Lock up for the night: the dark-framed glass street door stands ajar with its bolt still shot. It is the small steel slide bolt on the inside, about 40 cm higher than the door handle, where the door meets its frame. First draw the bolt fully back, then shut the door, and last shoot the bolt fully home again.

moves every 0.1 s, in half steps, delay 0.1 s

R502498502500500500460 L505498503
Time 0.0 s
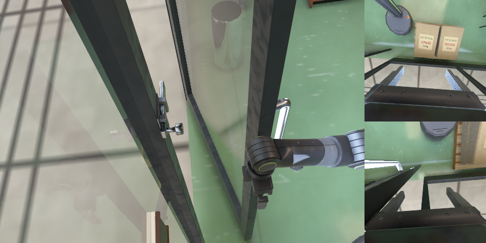C558 R521742339500600500505500400110e588714351 L593640143500600500505500400110e661599169

R494492497499500504460
R480484489497500510460
R463470479498498516460
R447454471497498521460
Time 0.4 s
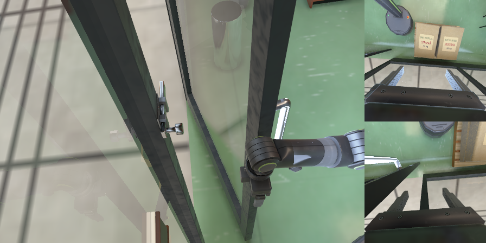C558 R514737335491600499506499400070e587712349 L593639143500600500505500400110e661599169

R441436466496498527471
R439422468496498529500
R444412476496498529500
R451404485498498529500
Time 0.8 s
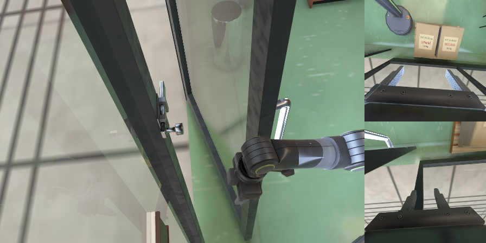C558 R502723328473596496508498400046e581703346 L593640142500600500505500400110e661599169

R460398491498500529500 L505498505
R467396497498500527500
R472394500497500525500
R478394501497500525500
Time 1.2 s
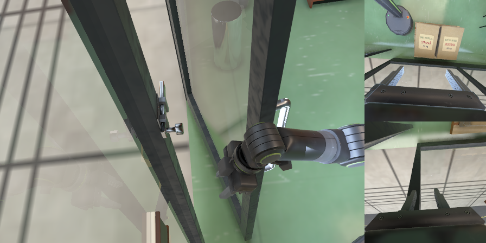C558 R494700327454589495508498400046e577694346 L593639143500600500505500400110e661599169

R482392504497500525500
R485392508499502524500
R489390510499502524500
R491390511499500524500
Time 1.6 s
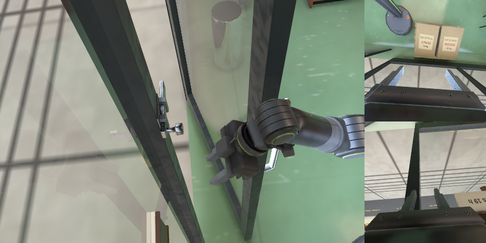C558 R490673328437577494508499400046e573684347 L593640143500600500505500400110e661599169

R493390511500500526500
R498390512498502527500
R500396514497502525500
R502402512499500524500
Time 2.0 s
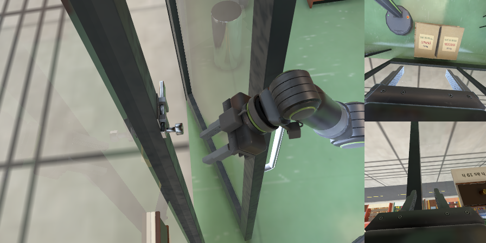C558 R488650330423564494507499400046e571675349 L593640143500600500505500400110e661599169

R502414512499500522500
R504428512499502518500
R505444509500502514500
R505458507499500510500
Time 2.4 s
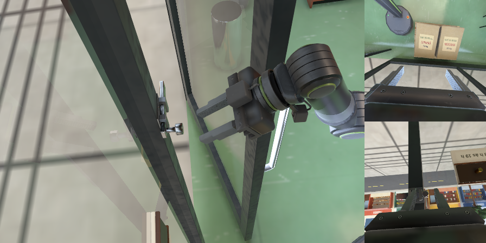C558 R489636331416554495506500400046e570668351 L593640143500600500505500400110e661599169

R503474506499500506500
hold
R503498504500500502500
hold
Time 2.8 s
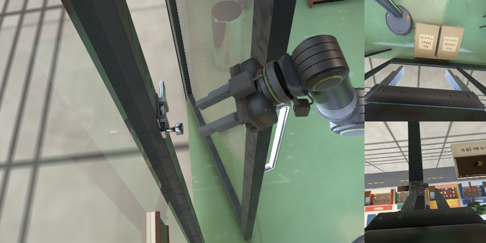C558 R489633332415552494506500400046e570667351 L593640143500600500505500400110e661599169

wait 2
R505500503
R507500505
R507498505
R505498505
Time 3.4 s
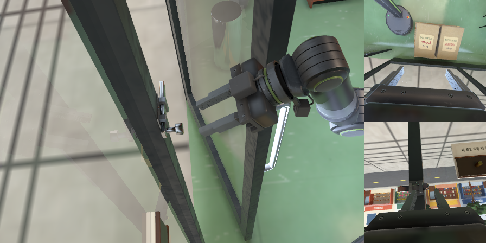C558 R489633332414552494507500400046e570667351 L593640143500600500505500400110e661599169

hold
hold
R482512501
R462524499
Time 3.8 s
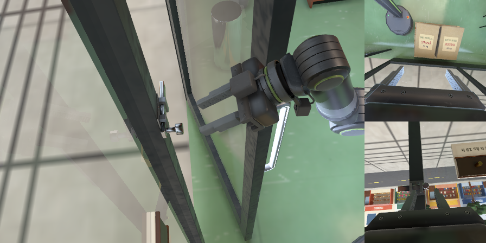C558 R487634332414552494507500400046e570667351 L593639143500600500505500400110e661599169

R453528498
R455526498498500502460
R468518500498500502460
R482512503500500502460
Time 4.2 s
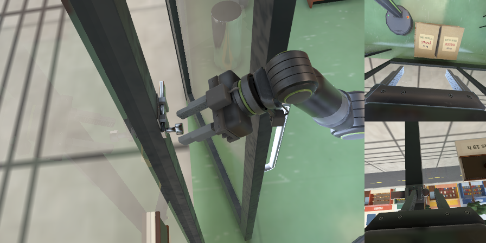C558 R477640331414551494507500400046e570667349 L592640142500600500505500400110e661599169

R492504503
R498502502500500500460
R503498494500500500473
R504498487
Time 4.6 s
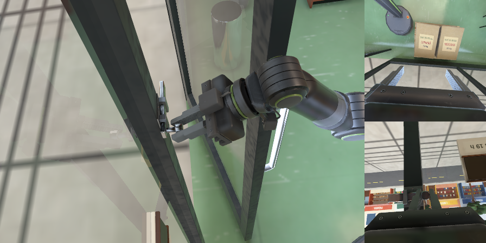C558 R476641331414551495506500400021e570667348 L593639143500600500505500400110e661599169

R504498469
R505498453
R508498440
R507498434
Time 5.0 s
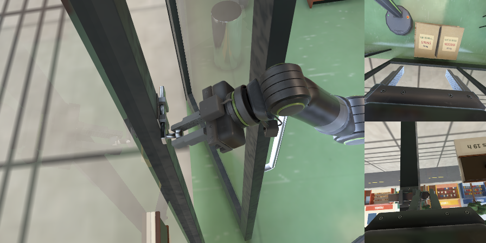C558 R476641325414551495506500400021e570667343 L593639144500600500505500400110e661599169

R506498443
R506498459
hold
R505498465
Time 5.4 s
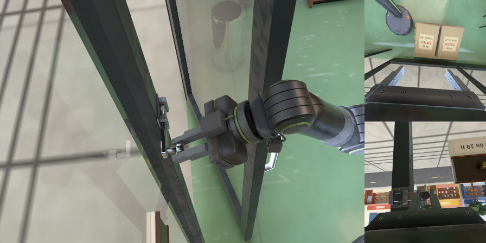C558 R476641320414551497504501400021e570666338 L592639145500600499505499400110e660599169

hold
hold
R504498483498494500525
R504496497
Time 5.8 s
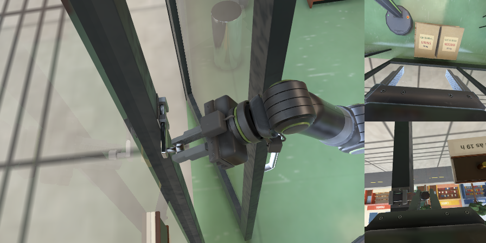C558 R476641320414551496505501400021e570666339 L593639143500600500505500400110e661599168

R508494501
R516490502 L502500500
R535478501 L503498506
R550472513 L505496507
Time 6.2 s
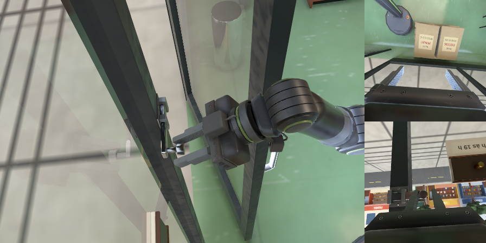C558 R479639319414551494507500400046e570667341 L593640142500600500505500400110e661599169

R564470524496498503500 L506496511
R575472530493498507460
R582476535491496511460
R584480539492496513460
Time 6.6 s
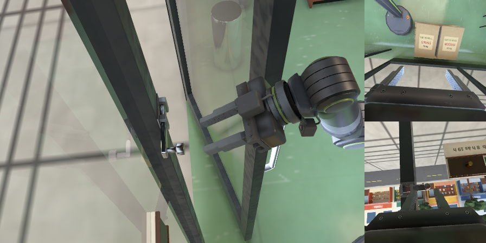C558 R495633325412546491508497400046e570673348 L593639143500600500505500400110e661599169

R588484540494496513500
R591486542494496513500
R592490550494498513469
R591492556496500513500
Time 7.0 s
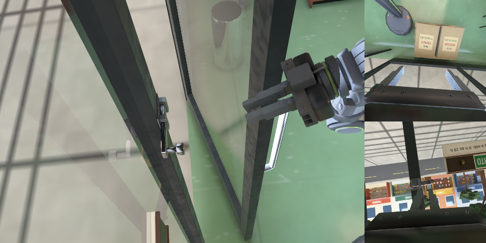C558 R516630336407534487511493401003e574679364 L593640142500600500505500400110e661599169

R590494562500502512500
R586496567502504512500
R575498576503508510500 L503498504
R561500586503514506500
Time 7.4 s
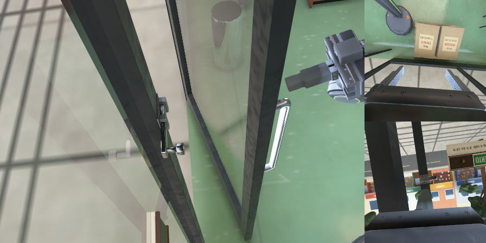C558 R533629351404526492507496400000e582679387 L593639143500600500505500400110e660599169

R536502596504518499500
R509502596503520495500
R491502580501516496500
R480502557500510498500
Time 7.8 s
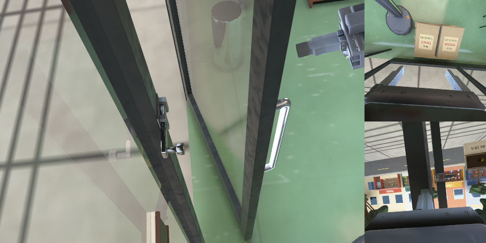C558 R535630368404528504495497400000e595674406 L593639143500600500505500400110e660599169

R475502526
R474500502500500500500
R475498491
R474498489498498500500
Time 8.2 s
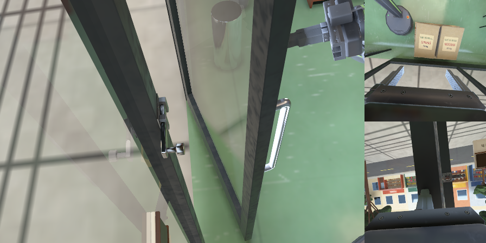C558 R528630370405529506493497400000e594675404 L593639143500600500505500400110e660599169

R470498490498496500500
R460498487498496500500
R451498485498496500500
R443498484498494500500
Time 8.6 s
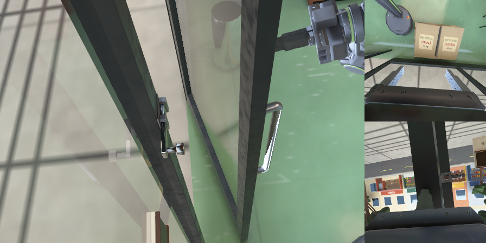C558 R520630368404529503496496400000e589678397 L593639143500600500505500400110e660599169

R439498482498494500500
R435500483498496500500
R435498485498498500500
R435498485498498500500
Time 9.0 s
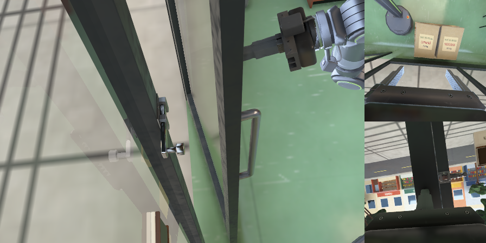C558 R505630364405530499499494400000e582679387 L593639143500600500505500400110e660599169

R434498487500498500500
R434500489502500500500
R436500491
R436500493502502502500
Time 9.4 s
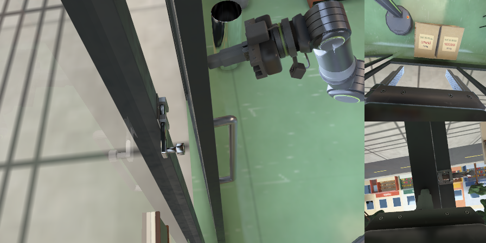C558 R490630361405530499500495400000e577676377 L593640143500600500505500400110e660599169

R441498494504502501500
R445498496504504501500
R451498499
R456498500502502502500
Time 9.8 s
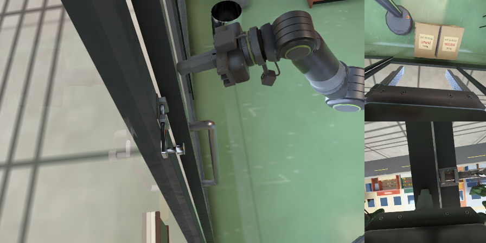C558 R475630359404530501498498400000e573671369 L592640142500600500505500400110e661599169

R460498500504502501500
R464498501502504502500
R470498502502504502500
R472498502502502502500
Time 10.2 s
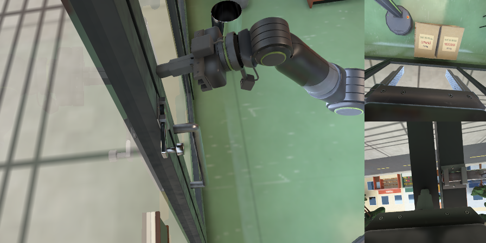C558 R467630359404529504496500400000e571666363 L593640143500600500505500400110e661599169

R476498503
R476498503500502502500
R474498504 L495500505
hold
